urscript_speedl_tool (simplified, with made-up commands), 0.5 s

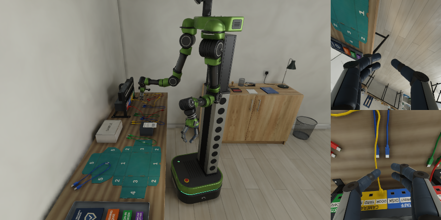R -266 817 1847, -14 99 0, -4 0 -100, 23, tips 0 -20 146, 12 19 146, -12 20 147. L 142 715 945, -24 88 -41, 93 33 16, 22, tips 0 20 146, 12 -19 147, -12 -19 147. Base. Camera 1706, 0 46 89, 100 1 0

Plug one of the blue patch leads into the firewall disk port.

right: speedl(in_tool([0.019, 0.005, 0.058, 0.02, 0.06, 0.04]), a=5)
right: rq_move(210)
right: set_thumb([0.000, 0.000, 0.000])
right: set_index([0.000, 0.000, 0.000])
right: set_middle([0.000, 0.000, 0.000])
left: speedl(in_tool([0.000, -0.001, 0.000, 0.00, 0.00, 0.00]), a=5)
left: rq_move(211)
left: set_thumb([0.000, 0.000, 0.000])
left: set_index([0.000, 0.000, 0.000])
left: set_middle([0.000, 0.000, 0.000])
set_base([0.000, 0.000, 0.000])
